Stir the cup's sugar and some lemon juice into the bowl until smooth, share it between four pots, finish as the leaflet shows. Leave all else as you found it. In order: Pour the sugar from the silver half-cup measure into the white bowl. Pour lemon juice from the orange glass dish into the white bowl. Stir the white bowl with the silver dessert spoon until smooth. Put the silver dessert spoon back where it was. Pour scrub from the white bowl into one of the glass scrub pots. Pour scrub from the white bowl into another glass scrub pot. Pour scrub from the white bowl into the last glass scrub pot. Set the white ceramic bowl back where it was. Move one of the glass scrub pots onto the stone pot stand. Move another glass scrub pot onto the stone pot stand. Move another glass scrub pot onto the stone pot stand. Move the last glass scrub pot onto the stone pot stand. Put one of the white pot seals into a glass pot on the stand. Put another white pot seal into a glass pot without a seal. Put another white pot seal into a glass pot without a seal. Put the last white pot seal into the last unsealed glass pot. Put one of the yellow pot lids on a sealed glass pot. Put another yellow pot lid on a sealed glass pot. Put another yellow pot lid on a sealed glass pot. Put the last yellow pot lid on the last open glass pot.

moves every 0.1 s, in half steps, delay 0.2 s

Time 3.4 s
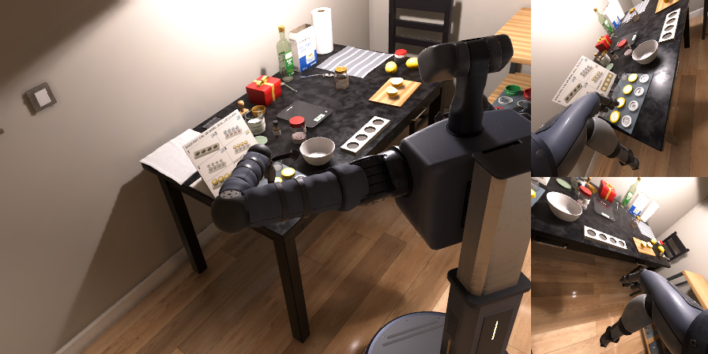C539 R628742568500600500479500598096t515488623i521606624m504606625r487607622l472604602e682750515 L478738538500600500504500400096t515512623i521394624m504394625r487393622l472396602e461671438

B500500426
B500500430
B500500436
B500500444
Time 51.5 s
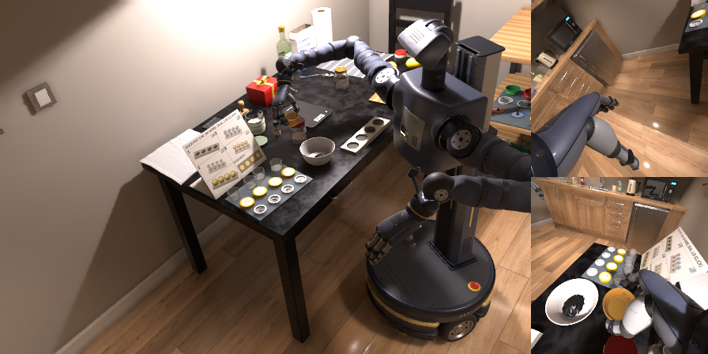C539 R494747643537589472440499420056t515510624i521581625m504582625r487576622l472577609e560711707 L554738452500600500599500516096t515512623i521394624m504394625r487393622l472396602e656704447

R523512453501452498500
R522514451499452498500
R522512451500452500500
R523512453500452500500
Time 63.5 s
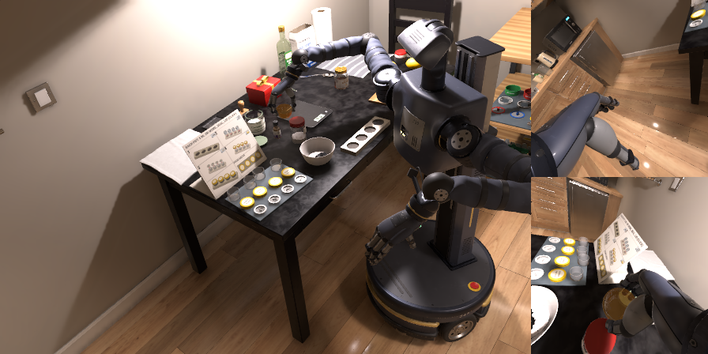C539 R486746661502596471403495476056t515510624i521581625m504582625r488576621l472577609e582709711 L554738452500600500599500516096t515512623i521394624m504394625r487393622l472396602e656705447

R477500547496552499500
R479500547496552499500t501518498i500491499m500492499
R479500547496552501500
R477500547496552501500
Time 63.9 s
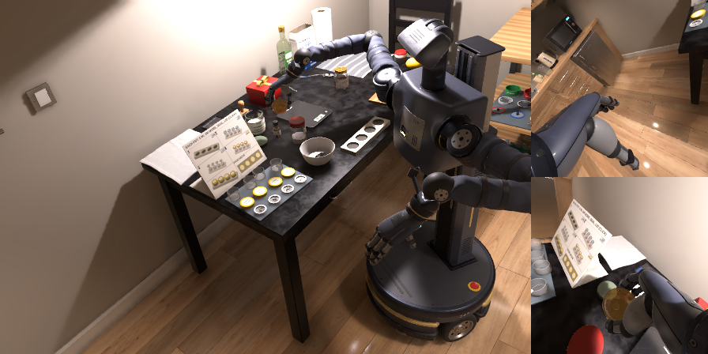C539 R480745671491595469401496515056t515510624i521581625m504582625r488576621l472577609e584706711 L554738452500600500599500516096t515512623i521394624m504394625r487393622l472396602e656705447

R477500545496554501500e481504499
R477500545496554501500e477512500
R477500547496552501500
R477500547496552501500
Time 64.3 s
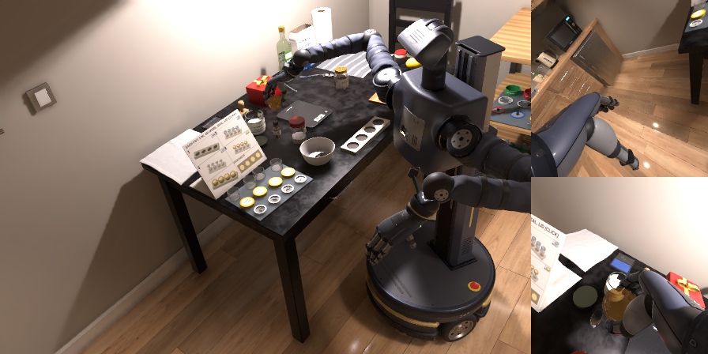C539 R475746682479594472415496553056t515510624i521581625m504582625r488576621l472577609e582706711 L554738452500600500599500516096t515512623i521394624m504394625r487393622l472396602e656705447

R479500545499552502500
R478500543499552502500
R476502543497554503500
R477502545497554503500
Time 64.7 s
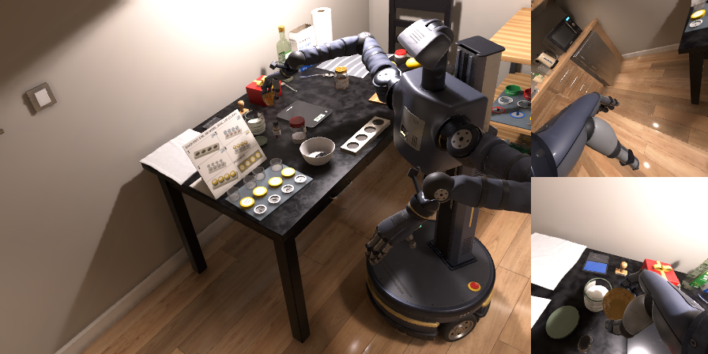C539 R470746692468593480442497581056t515510624i521581625m504582625r488576621l472577609e576708711 L554738452500600500599500516096t515512623i521394624m504394625r487393622l472396602e656705447

R477504545499552502500
R476506543499552502500
R476510543499552504500
R476522543499552504500
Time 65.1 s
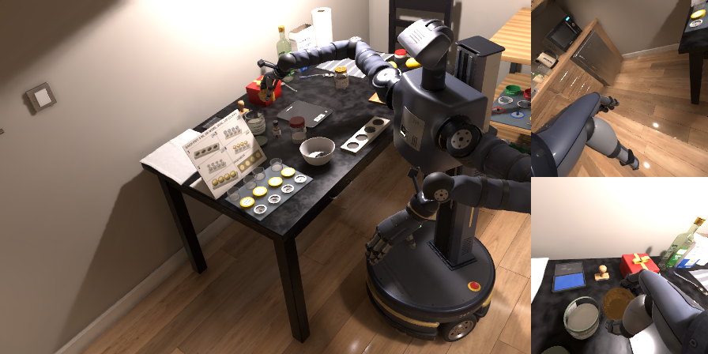C539 R464746704460591494483499599056t515510624i521581625m504582625r488576621l472577609e562712708 L554738452500600500599500516096t515512623i521394624m504394625r487393622l472396602e656705447

R476532543501552504500
R474546544501552504500
R474558544501552504500
R474568544501552504500
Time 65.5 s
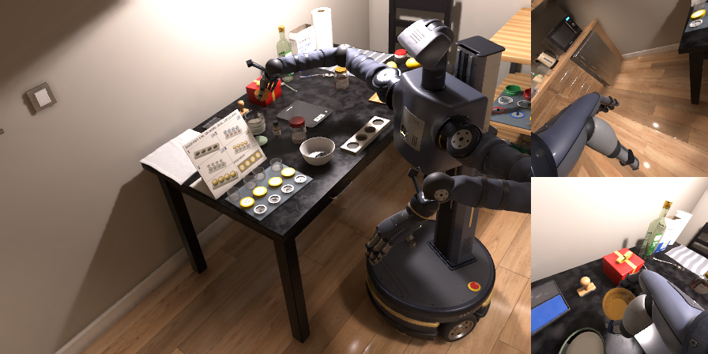C539 R459750713458590508518499598056t515510624i521581625m504582625r488576621l472577609e553716704 L554738452500600500599500516096t515512623i521394624m504394625r487393622l472396602e656705447

R476576542501552504500
R480578534503542503500
R485574523502528501500
R493554512501514502500e475516476
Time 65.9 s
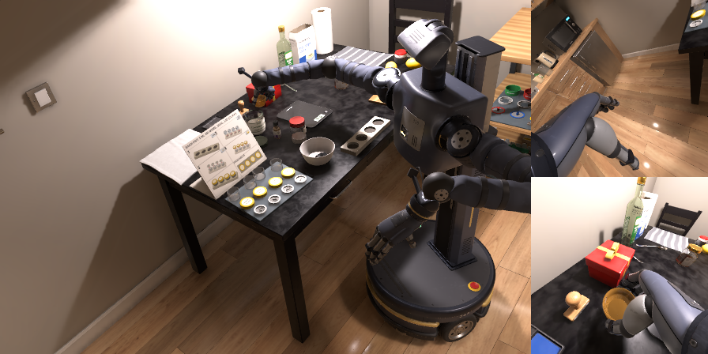C539 R454765723462589524554500584056t515510624i521581625m504582625r488576621l472577609e538723695 L554738452500600500599500516096t515512623i521394624m504394625r487393622l472396602e656705447

R499536504
R502518501
R501512498
R498504499500500500500
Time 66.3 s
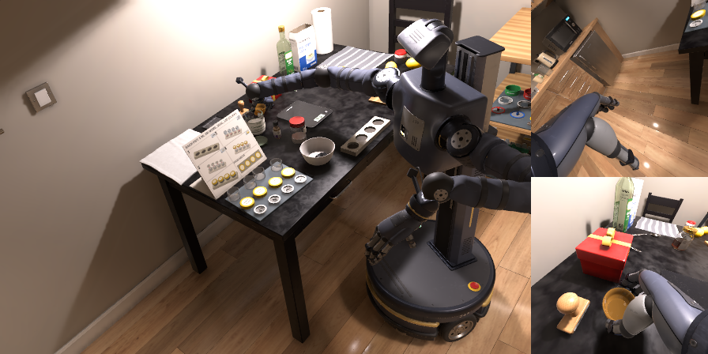C539 R452777727464588530565500576056t515510624i521581625m504582625r488576621l472577609e532728689 L554738452500600500599500516096t515512623i521394624m504394625r487393622l472396602e656705447

hold
hold
hold
hold
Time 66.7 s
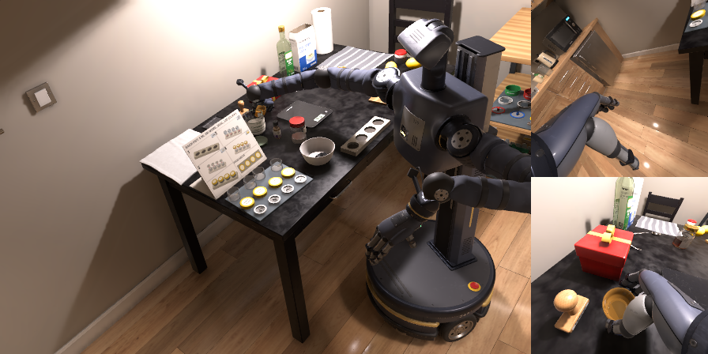C539 R452779727465588530565500576056t515510624i521581625m504582625r488576621l472577609e532729689 L554738452500600500599500516096t515512623i521394624m504394625r487393622l472396602e656705447

R500502500t501514499i499493500m500494499r500499500
Rt500505500i500498500m500498500
Rt500499500i500501500m500501500r500501500l500501500
Rt500498500i500502500m500502500r500502500l500503500
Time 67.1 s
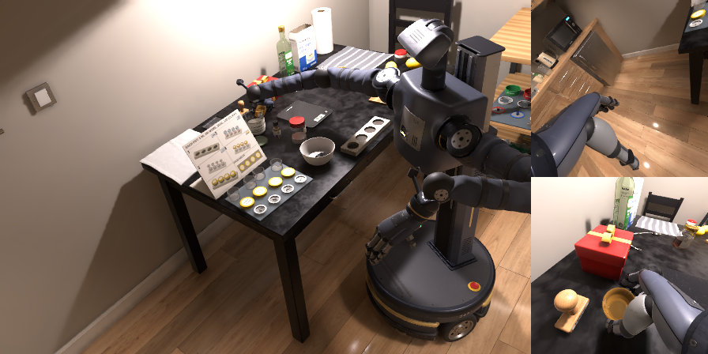C539 R452779727465588530565500576057t516510624i521581625m504582625r488576621l472577609e532729689 L554738452500600500599500516096t515512623i521394624m504394625r487393622l472396602e656705447

Rt500497500i500503500m500503500r500504500l500504500
Rt500496500i500504500m500504500r500505500l500505500
Rt500490500i500511500m500510500r500516500l500514498
Rt499492500i500509500
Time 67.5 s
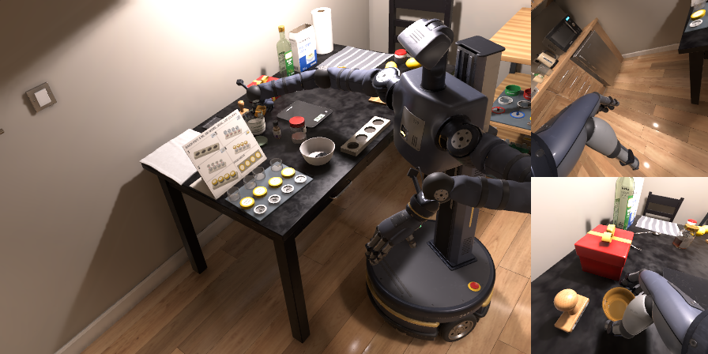C539 R452779727465589530565500576061t516508624i521584625m504584625r488578621l472580609e532729689 L554738452500600500599500516096t515512623i521394624m504394625r487393622l472396602e656705447

Rr500511500l501509498
hold
hold
hold
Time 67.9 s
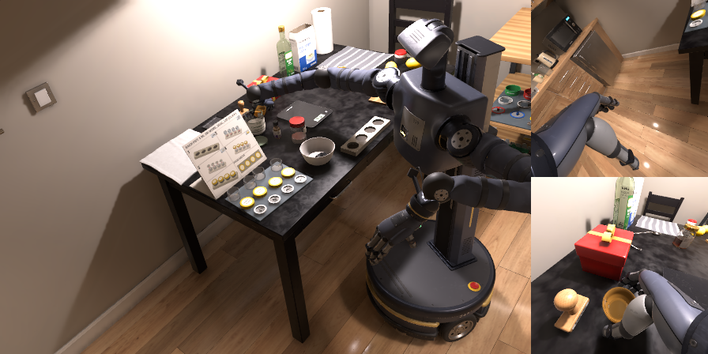C539 R452779727464588530565500576080t515499624i522594625m504594625r488594621l472593607e532729689 L554738452500600500599500516096t515512623i521394624m504394625r487393622l472396602e656705447

hold
Rt500501500
R500496500
R500484500
